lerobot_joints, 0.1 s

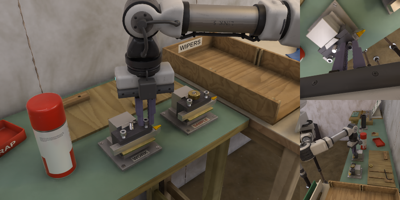R joints 76 97 -82 119 -80 94 -99, 643 -116 889, 0 0 -100, -60 -80 0, 12. Torso joints 556. Base. Camera 291 246 1267, 57 -61 -55, -74 -67 -2
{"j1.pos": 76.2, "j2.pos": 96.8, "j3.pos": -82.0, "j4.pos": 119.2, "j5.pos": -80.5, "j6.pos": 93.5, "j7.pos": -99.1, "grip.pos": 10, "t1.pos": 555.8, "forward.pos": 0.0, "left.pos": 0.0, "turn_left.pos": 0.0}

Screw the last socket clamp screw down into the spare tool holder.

{"j1.pos": 76.6, "j2.pos": 98.8, "j3.pos": -83.2, "j4.pos": 119.3, "j5.pos": -79.3, "j6.pos": 91.3, "j7.pos": -69.1, "grip.pos": 0, "t1.pos": 555.8, "forward.pos": -0.2, "left.pos": 0.0, "turn_left.pos": 0.0}
